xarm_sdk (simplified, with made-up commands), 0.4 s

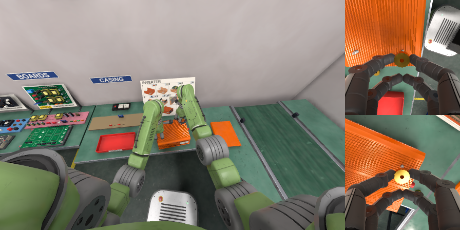R 577 -4 951, 0 0 -100, 66 -75 0, 19, tips 18 -18 146, 18 17 147, -18 6 142, -18 -6 142. L 448 136 951, 0 0 -100, -96 -28 0, 20, tips 18 17 147, 18 -19 147, -18 -6 144, -18 8 144. Base. Head 7 52. Camera 109 10 1602, 61 7 -79, 12 -99 0
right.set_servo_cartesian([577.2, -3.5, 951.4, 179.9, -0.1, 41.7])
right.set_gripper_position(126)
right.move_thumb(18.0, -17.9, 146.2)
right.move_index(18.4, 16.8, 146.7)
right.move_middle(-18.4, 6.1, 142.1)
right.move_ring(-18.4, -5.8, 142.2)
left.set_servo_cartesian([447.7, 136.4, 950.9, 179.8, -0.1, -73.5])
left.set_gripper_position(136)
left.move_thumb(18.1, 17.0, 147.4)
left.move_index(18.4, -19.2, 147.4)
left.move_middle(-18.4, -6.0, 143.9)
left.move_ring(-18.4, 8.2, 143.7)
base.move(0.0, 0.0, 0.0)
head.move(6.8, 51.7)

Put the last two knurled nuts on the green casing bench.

right.set_servo_cartesian([582.1, -10.2, 951.8, 179.9, 0.0, 32.4])
right.set_gripper_position(25)
right.move_thumb(18.0, -4.4, 141.2)
right.move_index(18.4, -3.7, 138.8)
right.move_middle(-18.4, -0.3, 138.4)
right.move_ring(-18.4, 0.2, 138.5)
left.set_servo_cartesian([446.5, 140.9, 951.7, 179.7, -0.1, -75.1])
left.set_gripper_position(32)
left.move_thumb(17.9, 8.0, 144.4)
left.move_index(18.4, -6.6, 142.9)
left.move_middle(-18.4, -3.9, 143.1)
left.move_ring(-18.4, 6.4, 143.5)
base.move(0.1, -0.1, 0.0)
